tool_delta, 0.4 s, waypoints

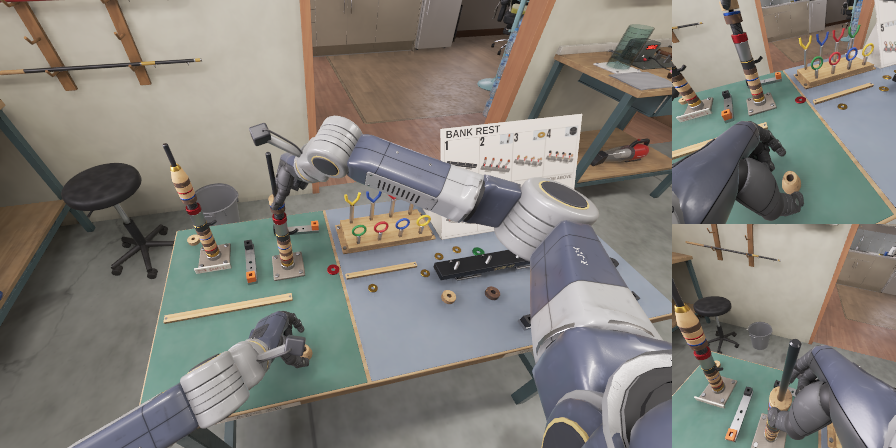R -124 414 491, -47 88 -6, -12 0 99, 17, tips 15 23 124, 15 66 125, 7 44 66, -10 42 59, -22 41 54. L -69 602 260, 46 88 9, 20 0 -98, 34, tips 15 -13 125, 15 -81 126, 6 -44 74, -10 -40 66, -21 -39 59. Base. Head -12 45. Camera 652, 0 71 70, 100 0 0

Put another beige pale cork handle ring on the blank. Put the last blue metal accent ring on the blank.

R498499505500499501485t499507499i501492498m500500500r500500500l500500500 L500500500500500500499t500501500i500500500r500500500l499500500 B500500500
